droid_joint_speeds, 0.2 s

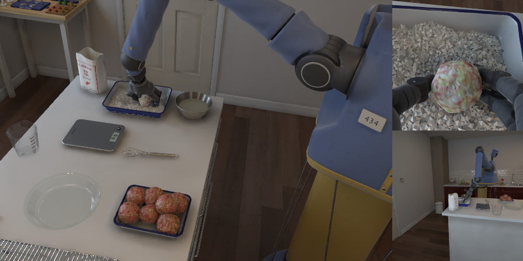R joints -10 120 -73 104 -35 4 -23, 14 -973 940, -47 -22 -85, -42 91 0, 55, tips 0 -41 177, 15 37 178, -15 36 178. Torso joints 804. Base. Camera 1088 -60 1890, -67 -40 -62, -55 83 6

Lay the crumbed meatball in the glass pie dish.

[0.55, 0.14, -0.91, -0.12, 1.20, 0.56, -0.37, 0.73, 0.000, 0.000, 0.000, 0.000, 0.000, 0.000, 0.000, 0.000, 0.000, 0.000, 0.000, 0.000, 0.00]
